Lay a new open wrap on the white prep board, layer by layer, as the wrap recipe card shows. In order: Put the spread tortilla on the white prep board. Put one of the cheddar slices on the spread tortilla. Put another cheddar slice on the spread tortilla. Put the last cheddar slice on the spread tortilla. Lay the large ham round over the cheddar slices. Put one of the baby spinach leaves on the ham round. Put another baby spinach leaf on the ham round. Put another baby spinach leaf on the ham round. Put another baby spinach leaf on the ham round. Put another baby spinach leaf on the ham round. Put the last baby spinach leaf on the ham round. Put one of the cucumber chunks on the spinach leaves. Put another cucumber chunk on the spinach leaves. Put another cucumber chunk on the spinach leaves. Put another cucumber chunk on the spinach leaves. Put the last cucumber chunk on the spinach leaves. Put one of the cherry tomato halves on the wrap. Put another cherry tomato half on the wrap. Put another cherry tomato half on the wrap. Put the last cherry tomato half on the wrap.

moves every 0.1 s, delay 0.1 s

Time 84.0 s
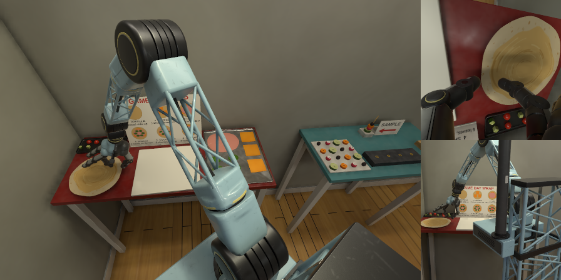C544 R386690398471596496405471488031t500469676i530626656m500524678r470626656e471538357

R500516500t500501500i500499500m500502500r500499500
R499522500i500502498r500502498
R499521500
R499517500m500504501
R500513500
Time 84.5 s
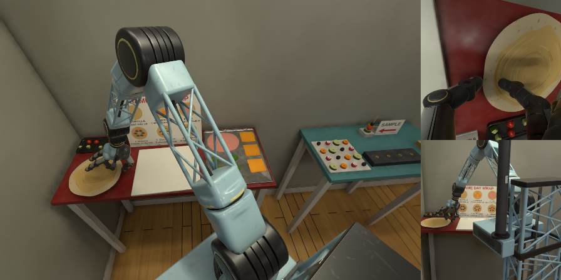C544 R386698398471596496405471489028t500473675i530624657m500524677r470624657e469543361

R500509500
hold
hold
hold
Rt500498501
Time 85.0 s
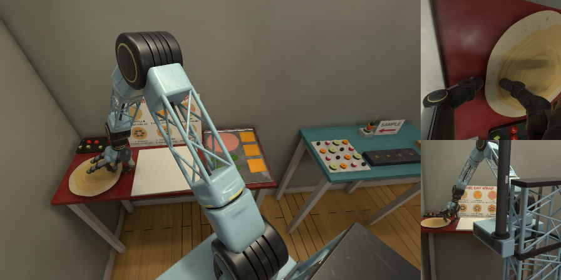C544 R386701399471596496405471488029t500474675i530625657m500525678r470625657e467545362

Rt500500501m500499500
Rt500503501m500496501
hold
Rt500504500m500495500
Rt500505500m500494500
Rt500505500m500499500
Rt500505500
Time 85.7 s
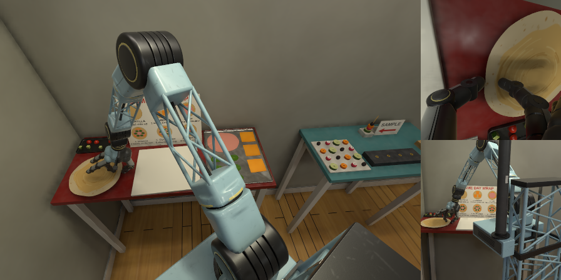C544 R385701399470595496405470488022t500478676i530625657m500523678r470625657e468545363

Rt500505500
Rt500505500
Rt500505500
Rt500505500
Rt500505500
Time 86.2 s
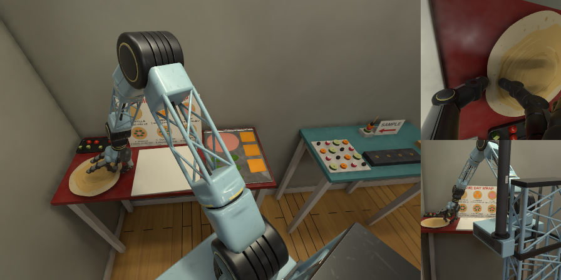C544 R385701399470595496405470488016t500484676i530625657m500524678r470625657e468545363

Rt500505500
Rt500505500
Rt500505500
Rt500501499m500498499
R501501500t500505497i500497502m500490497r500497502
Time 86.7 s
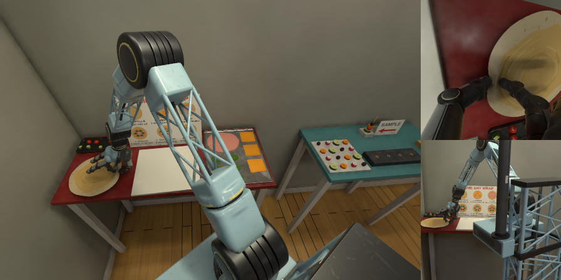C544 R385701399470595496405470488010t500491676i530625657m500524678r470625657e468545363

R506492500500500501500i500495504r500495504
R513482501500500504500i500495504r500495504
R521471503499500507500t500503499m500495499e535480500
R525466504499500508500t500503499i500497503m500496499r500497503e539476496
R529467503499500507500t500497502i500505496m500504502r500505496e542477496
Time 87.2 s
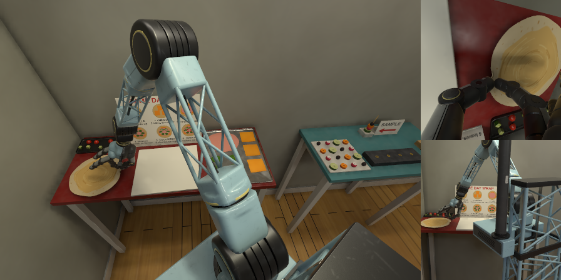C544 R392692399464593496408464489000t500495674i530619661m500515676r470619661e476540362

R534470504499500505500t500500502m500501502e545480498
R539476505t500497502m500499502e542483497
R541481505m500496501e536484494
R535486503m500495500e527488493
R519492502m500494500e514494496
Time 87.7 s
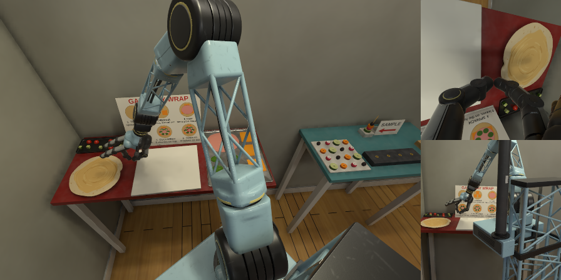C544 R411679402458591496410458489000t500492676i530624657m500515678r470624657e498529360

R505499501499500500500m500494500e503499500
Rm500494500e498501501
Rt500503498i500498502m500494497r500498502
Rt500503498i500495505m500495497r500495505
Ri500494505r500494505
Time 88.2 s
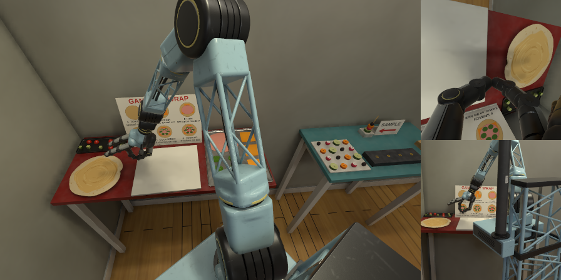C544 R414678402458591495410458489000t500491676i530623658m500510679r470623658e502527359

Rt500503499i500494505m500495498r500494505
R495500499500500499500t500502499i500497502m500496498r500497502
R484501498501500496500t500494500i500502498m500503499r500502498e482502496
R472504497501500493500t500485500i500506495m500512500r500506495e469505496
R463508495501500490500t500485500i500507494m500514500r500507494e460510497
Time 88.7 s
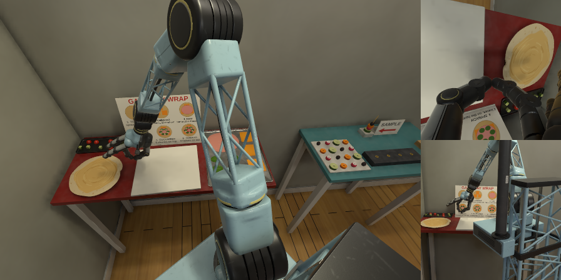C544 R409678401461592496409461489000t500489676i530619662m500512678r470619662e499527358

R460513495501500491500t500486500e457515500
R460518496501500495500m500506500e461518503
R465521496e468519506
R474519497
R484514498
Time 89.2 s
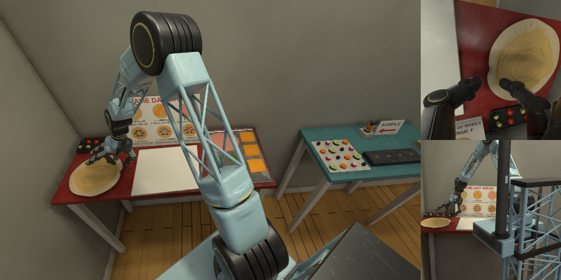C544 R390687399471596496405471488029t500473676i530624657m500525678r470624657e479536359

R493506498
hold
R500500500
hold
R499504500
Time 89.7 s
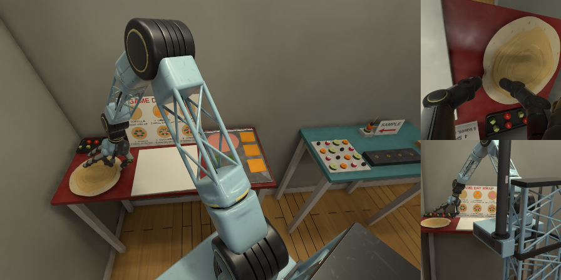C544 R387690399471596496405471488030t500472676i530625657m500525678r470625657e475539360

R499513500
R499521500
R498522500
R499519500
R499515500
